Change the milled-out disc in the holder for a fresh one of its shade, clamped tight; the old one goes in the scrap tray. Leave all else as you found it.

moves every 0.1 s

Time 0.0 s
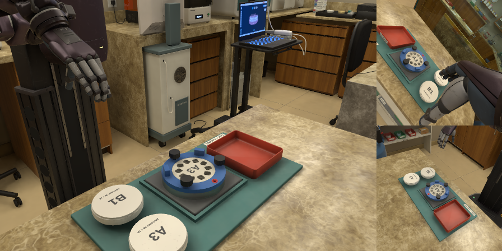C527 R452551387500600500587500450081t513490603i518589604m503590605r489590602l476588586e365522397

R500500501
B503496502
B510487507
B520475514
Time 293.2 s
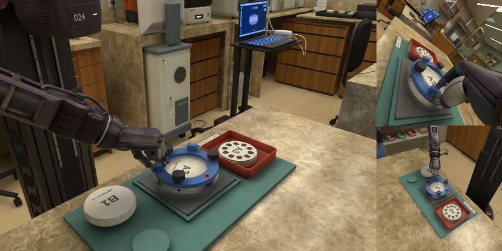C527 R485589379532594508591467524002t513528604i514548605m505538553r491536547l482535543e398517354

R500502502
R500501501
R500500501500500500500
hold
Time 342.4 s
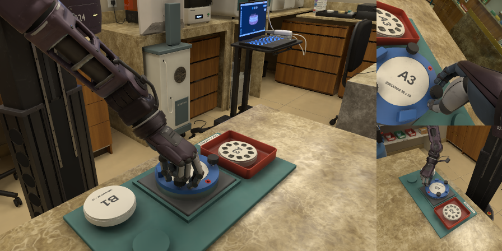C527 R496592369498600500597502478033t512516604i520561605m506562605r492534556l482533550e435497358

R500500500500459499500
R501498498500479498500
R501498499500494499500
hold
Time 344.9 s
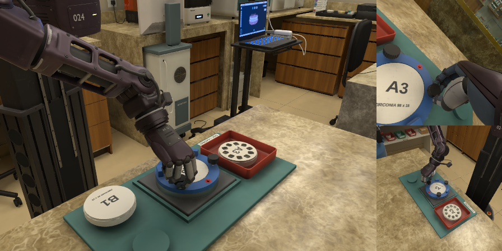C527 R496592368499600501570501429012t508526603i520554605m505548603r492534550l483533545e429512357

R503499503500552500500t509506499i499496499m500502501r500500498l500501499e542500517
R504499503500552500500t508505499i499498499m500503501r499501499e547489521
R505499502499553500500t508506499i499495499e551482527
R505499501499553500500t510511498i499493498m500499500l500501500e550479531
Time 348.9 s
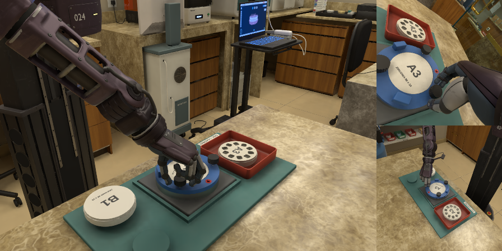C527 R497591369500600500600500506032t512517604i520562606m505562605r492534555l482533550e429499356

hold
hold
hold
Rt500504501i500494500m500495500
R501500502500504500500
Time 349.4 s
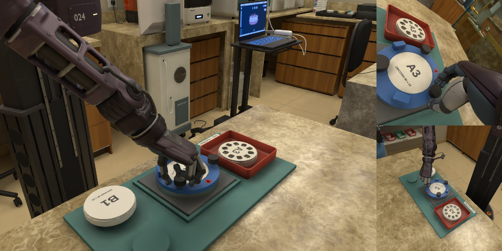C527 R497591369500600500600500505031t512518604i520560606m505561605r492534555l482533550e429499356

R501501503500521500500t500505500i500494500m500495500
R500500502500540500500t500506500i500495500m500494500e479538496
R499499500500550500500t501508498i500497499m500497499
R499498499500552500500t504525491i498490496m500491495r500501498l501500499
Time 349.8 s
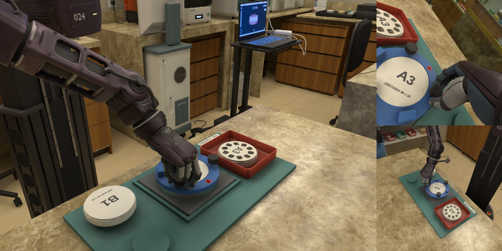C527 R496592369499600501591501459020t511522605i520555606m505554606r492534555l482533550e425510355

R501499501499551500500t505534484i497483493m499486492r500500497l501500498e525512509
R501499501499551500500t505532485e532508512
R501499501499552500500t506536481i497480492m499485493r500500498l500500498e540500516
R501499501499553500500i497481492r500500498l500500498e548487521
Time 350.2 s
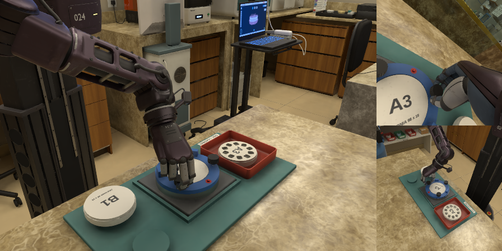C527 R496592370500600501539501408016t511525604i520554605m504553604r492534552l482533548e437514360

R501499500499553501500t506532484i498482493m501487494r500500498e553476527
R501499499499552501500t506529487i498483494m502488495r500500498l500500498e549475530
R500499499499552500500t505526489i498485494m502490496r500500498e541482530
R500499499499552500500t505522491i498489496m500492497r500500498l500501498e535489530
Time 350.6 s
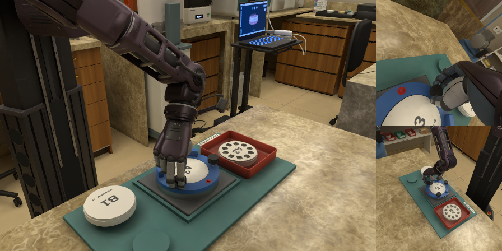C527 R496592370500600501466500406016t510525604i520554605m505553604r492534550l482533545e457505371

R500499499500553500500t505519494i499491497m500494498r500501498e529494528
R501498500500549500500t505517495i499492498m500495498l500501498e523499525
R501498500500531500500t505517494i498491497
R501499500500512499500t505518494r499501499l500501499
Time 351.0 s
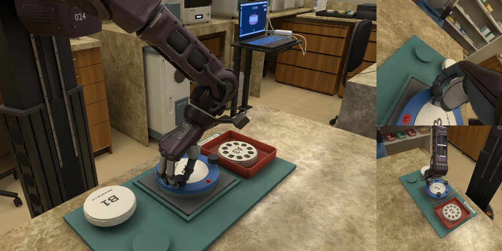C527 R497592370499600501416500445017t510524604i521554605m506554604r492534548l482534543e466505381

Rt505519493i498489496m499492497
Rt506525491i497486495m499489496
Rt507528488i497485494m499488495r500501499
Rt503515496i498492498m500494498
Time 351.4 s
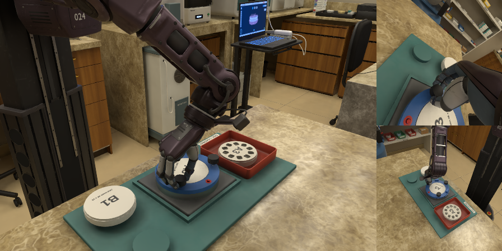C527 R497592369500600501415501447017t510524604i520554605m505553604r491535547l482535543e466505381

Rt500499500i501500500m501500500r500499500
Rt500498500i501502500m501503500r500499501
Rt500496500i500504500m501505500
Rt501494500i500507500m500507500r500500502l500500501
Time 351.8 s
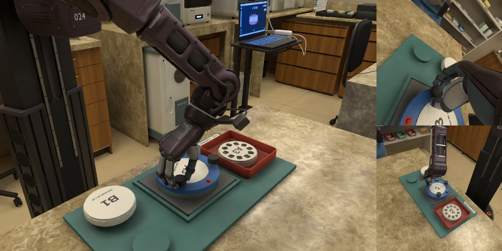C527 R497592369500600501415501447022t510522604i521556605m505556605r491535548l482535543e466505381

Rt502495500i499506500m500506500r500500503l500498504
Rt502497500m500503500l500499503
Rr500499505l501498504
R499499501500489500500t501500500l501499503e502493501
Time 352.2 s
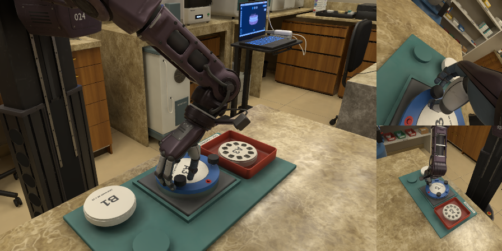C527 R497592369500600501415501447032t512517604i520562605m505562605r492534551l482534546e466505381

R499499501500469500500r500499504l501499503
R499499501499454500500
R499499501499449500500l500500501
R499499501500448500500l500500501e482490481
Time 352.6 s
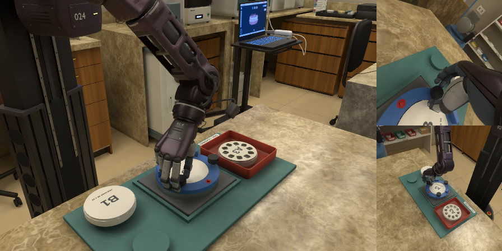C527 R497592369500600500457500410032t512517604i520562605m505562605r492533555l482533549e464497379

R499500501500448501500e469503469
R500500501500449500500e459514463
R500499501500449499500
R500499502500448499500
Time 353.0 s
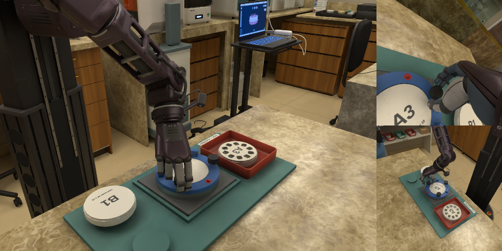C527 R497592369499600501530501405032t512517604i520562605m505562605r492533555l482533550e450499366

R500499502500448499500
R500499501500449500500
R500499499500448500500
R500499499500449500500
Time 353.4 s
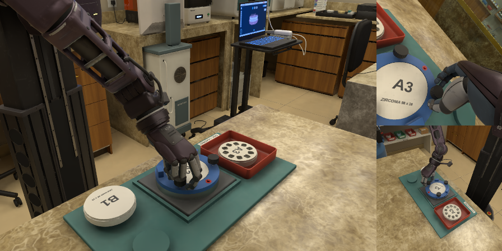C527 R497592370499600500588501452032t512517604i520562605m505562605r492533555l482533550e438497359

R499501500500449500500e464516485
R500500499500460499500
R501498497500480498500
hold
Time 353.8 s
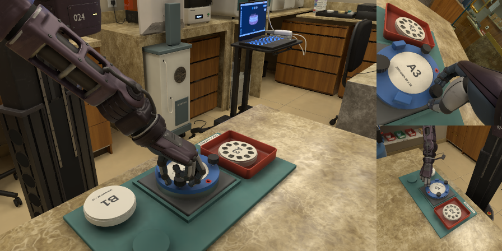C527 R496592369500600499600500505032t512517604i520562605m505562605r492533555l482533550e430499356

R501499501500500500500
hold
hold
hold
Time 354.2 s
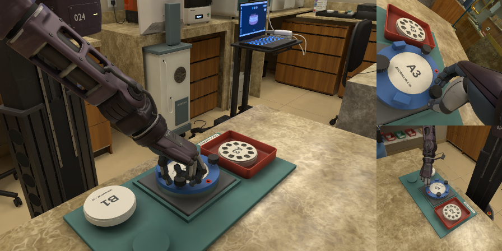C527 R497592369500600499600500505032t512517604i520562605m505562605r492533555l482533550e430499356

R500500501500500500500
hold
Rt501504500i500496500m500495500
Rm500491500
R499499502i500496500m500496500
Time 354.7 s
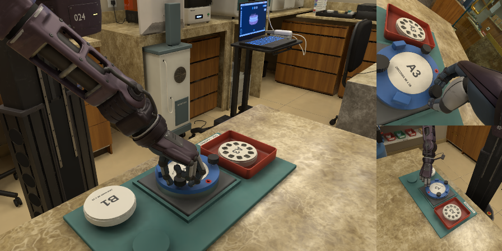C527 R497592369500600500600500505026t513520604i520559605m505557605r492533555l482533550e430499356

Rt500503500i500496500m500496500
Rt500503500i500496500m500498500
Ri500496500
Rt501508498i499496499m500497499
Rt503529489i498486495m499487494r500501498l500500498
